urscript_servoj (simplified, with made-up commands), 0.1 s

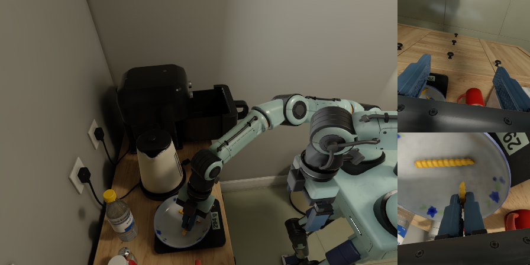R joints -20 61 9 47 -31 55 -27, 569 69 68, 30 19 -93, -83 53 -16, 9. L joints -30 0 -8 104 -22 77 26, 294 153 244, 0 0 -100, 0 100 0, 94. Torso joints 287. Camera 529 445 739, -3 -76 -64, -99 9 -6
right: servoj([-0.3551, 1.0640, 0.1628, 0.8141, -0.5407, 0.9600, -0.4670])
right: rq_move(230)
left: servoj([-0.5221, 0.0049, -0.1401, 1.8142, -0.3870, 1.3356, 0.4515])
left: rq_move(0)
set_torso([0.287])

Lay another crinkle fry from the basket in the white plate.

right: servoj([-0.3438, 1.0840, 0.1549, 0.8397, -0.5466, 0.9126, -0.4585])
right: rq_move(233)
